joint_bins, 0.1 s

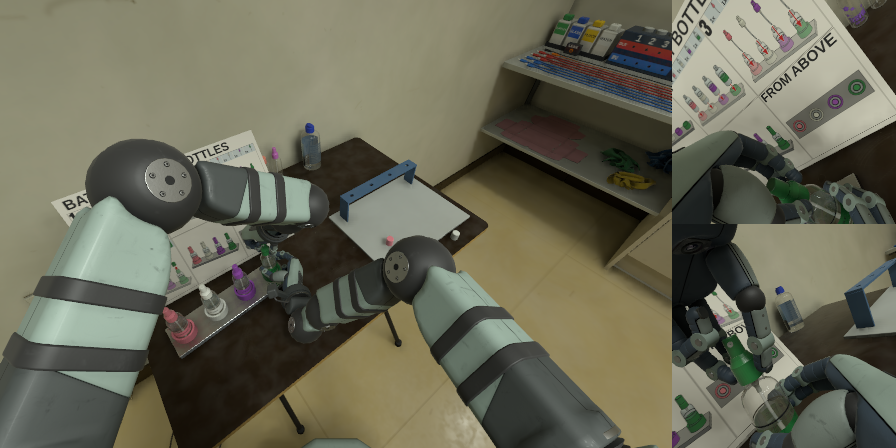R joints 88 -18 32 79 3 67 50, 548 163 53, 47 84 -25, 87 -49 0, 25, tips 13 18 105, 20 56 106, 5 56 105, -8 37 47. L joints 117 -4 37 85 69 -10 50, 551 163 107, 0 0 -100, -48 -88 0, 15, tips 13 -25 104, 20 -51 105, 5 -54 105, -8 -34 54. Torso joints 664. Base. Head 0 48. Camera 133 1 659, 67 0 -75, 0 -100 0

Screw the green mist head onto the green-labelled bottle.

128 128 128 128 128 128 128 32 128 128 128 128 128 128 128 128 128 128 128 128 128 128 128 128 128 128 128 0 128 128 128 128 129 128 128 128 128 128 128 127 128 128 128 128 128 128
